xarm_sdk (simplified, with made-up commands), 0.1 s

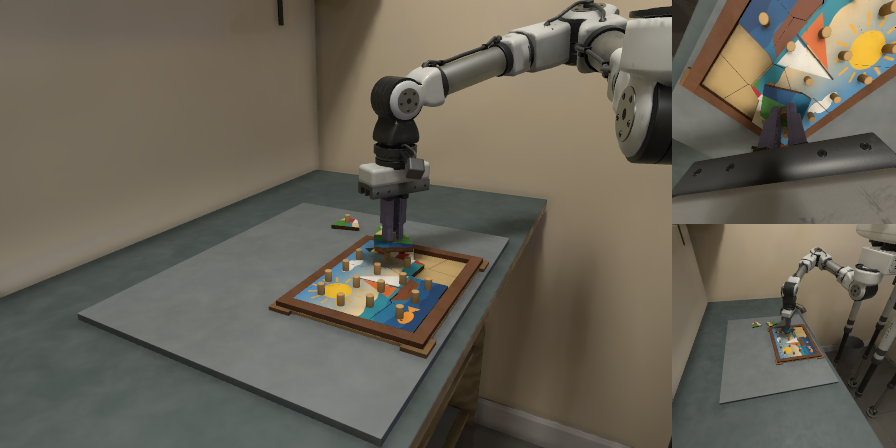R 602 -64 86, 1 0 -100, 54 84 0, 10. Base. Camera 294 650 390, 48 -81 -35, -86 -50 -1
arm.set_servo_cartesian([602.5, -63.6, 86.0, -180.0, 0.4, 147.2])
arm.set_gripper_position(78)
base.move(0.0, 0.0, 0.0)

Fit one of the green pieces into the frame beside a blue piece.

arm.set_servo_cartesian([569.8, -61.5, 86.0, -180.0, 0.4, 137.2])
arm.set_gripper_position(0)
